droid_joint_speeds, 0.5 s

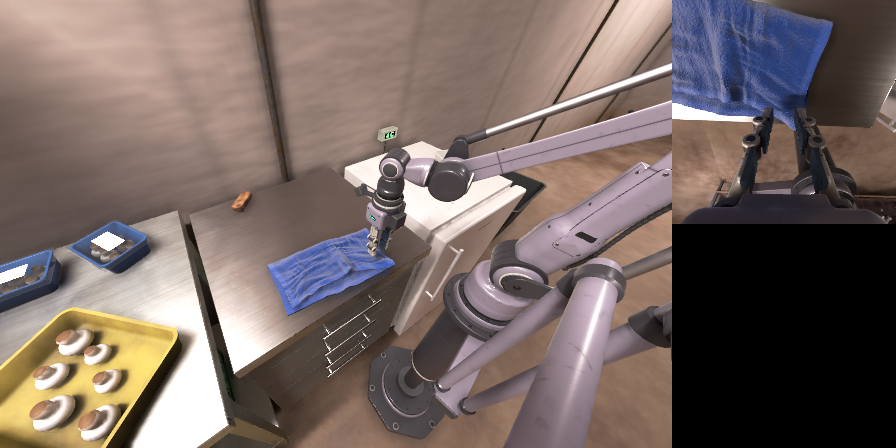R joints -15 -12 125 0 90 24, 261 68 72, 0 0 -100, -16 -99 0, 29. Camera 59 422 521, 52 -51 -69, -70 -72 0

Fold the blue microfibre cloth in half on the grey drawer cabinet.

[-0.04, -0.21, 0.02, 0.00, 0.00, 0.04, 1.00]
